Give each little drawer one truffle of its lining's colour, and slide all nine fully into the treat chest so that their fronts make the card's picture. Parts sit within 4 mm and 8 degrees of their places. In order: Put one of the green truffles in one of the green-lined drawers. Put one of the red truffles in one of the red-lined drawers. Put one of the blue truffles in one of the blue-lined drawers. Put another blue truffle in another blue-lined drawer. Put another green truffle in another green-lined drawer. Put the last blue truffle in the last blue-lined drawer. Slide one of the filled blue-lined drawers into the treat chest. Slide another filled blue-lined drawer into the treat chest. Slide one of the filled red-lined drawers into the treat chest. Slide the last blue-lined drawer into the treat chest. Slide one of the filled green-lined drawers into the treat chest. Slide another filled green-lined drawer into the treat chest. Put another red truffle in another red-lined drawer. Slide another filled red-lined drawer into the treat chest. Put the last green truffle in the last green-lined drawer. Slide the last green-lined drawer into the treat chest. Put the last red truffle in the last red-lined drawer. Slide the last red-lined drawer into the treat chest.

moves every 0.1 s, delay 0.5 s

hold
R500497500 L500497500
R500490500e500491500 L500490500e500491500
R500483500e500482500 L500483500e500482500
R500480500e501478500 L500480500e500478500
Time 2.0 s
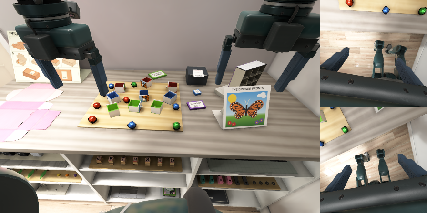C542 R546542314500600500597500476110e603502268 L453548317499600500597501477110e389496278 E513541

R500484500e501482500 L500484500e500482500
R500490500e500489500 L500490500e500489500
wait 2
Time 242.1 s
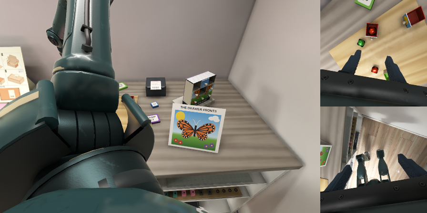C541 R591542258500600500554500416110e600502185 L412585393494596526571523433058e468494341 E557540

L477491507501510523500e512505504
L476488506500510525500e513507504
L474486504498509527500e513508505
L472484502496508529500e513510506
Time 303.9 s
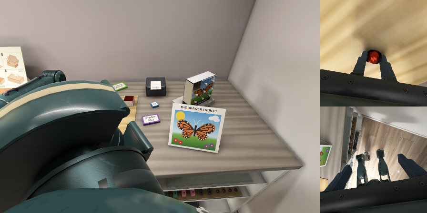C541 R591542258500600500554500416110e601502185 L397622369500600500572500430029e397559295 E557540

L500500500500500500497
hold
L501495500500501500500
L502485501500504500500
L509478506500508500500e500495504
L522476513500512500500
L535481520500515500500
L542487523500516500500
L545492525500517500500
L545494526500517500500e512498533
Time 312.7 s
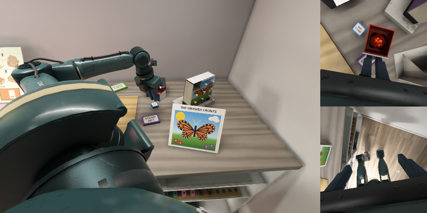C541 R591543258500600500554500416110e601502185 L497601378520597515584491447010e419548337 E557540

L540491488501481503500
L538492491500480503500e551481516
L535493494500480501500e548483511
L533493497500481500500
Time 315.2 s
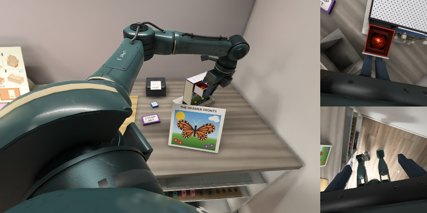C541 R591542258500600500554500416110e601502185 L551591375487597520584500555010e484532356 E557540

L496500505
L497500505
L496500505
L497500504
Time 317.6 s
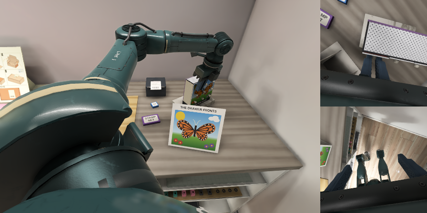C541 R591542258500600500554500416110e601502185 L544592386487597520584500555010e478532357 E557540

hold
L507498491501500500506
L515497481501500501540
L527496473504500503540e527492495
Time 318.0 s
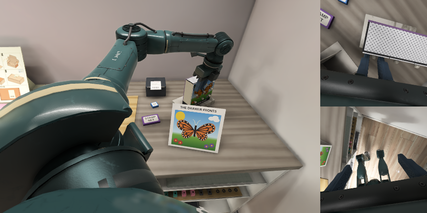C541 R591542258500600500554500416110e601502185 L543592386486597520583500555020e478532357 E557540

L537497471507500505540
L544497475511500507540
L544499480514500509540
L536500486512500508540
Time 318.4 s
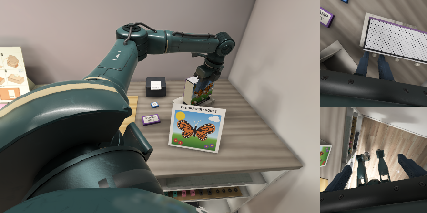C541 R591542258500600500554500416110e601502185 L546591382486597521583500555032e481532356 E557540

L526500490509500505532
L513500496505500502500
hold
hold
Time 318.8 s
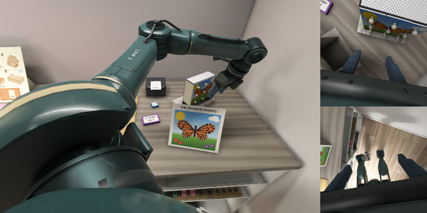C541 R591542258500600500554500416110e601502185 L563590372477591534583500555068e501529351 E557540

hold
hold
hold
hold
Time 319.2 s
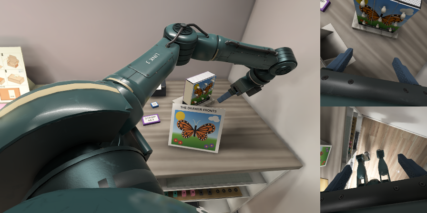C541 R591542258500600500554500416110e601502185 L570590370473586542583500555100e511530346 E557540

hold
hold
hold
hold
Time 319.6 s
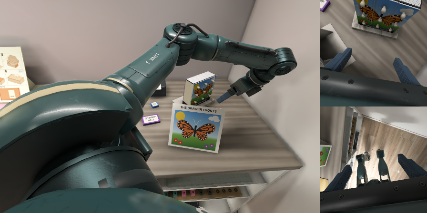C541 R591542258500600500554500416110e601502185 L570590370473587542583499555100e510530346 E557540

hold
hold
hold
hold
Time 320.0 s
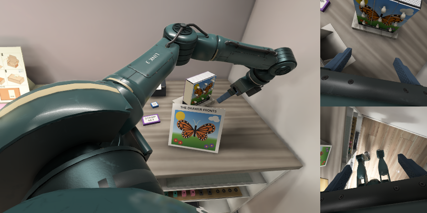C541 R591542258500600500554500416110e601502185 L570590370473587542583499555100e510530346 E557540

done
